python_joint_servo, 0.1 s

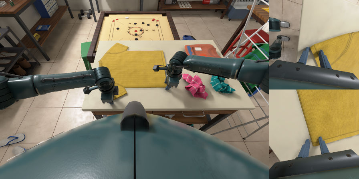R joints 69 34 -98 80 -111 64 -38, 521 -183 795, 14 0 -99, 99 1 14, 30. L joints 60 34 -91 99 55 -75 -20, 431 120 796, 13 0 -99, 99 0 13, 34. Torso joints 437. Base. Head 0 55. Camera 98 0 1354, 58 0 -82, 0 -100 0
right.servo_j([1.209, 0.585, -1.703, 1.388, -1.939, 1.109, -0.664])
right.gripper.move(0.030)
left.servo_j([1.042, 0.585, -1.580, 1.721, 0.954, -1.304, -0.342])
left.gripper.move(0.034)
torso.move(0.437)
base.move(0.000, 0.000, 0.000)
head.move(0.001, 0.961)

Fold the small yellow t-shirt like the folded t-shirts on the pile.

right.servo_j([1.198, 0.578, -1.706, 1.371, -1.957, 1.083, -0.661])
right.gripper.move(0.027)
left.servo_j([1.032, 0.584, -1.586, 1.703, 0.931, -1.278, -0.346])
left.gripper.move(0.031)
torso.move(0.436)
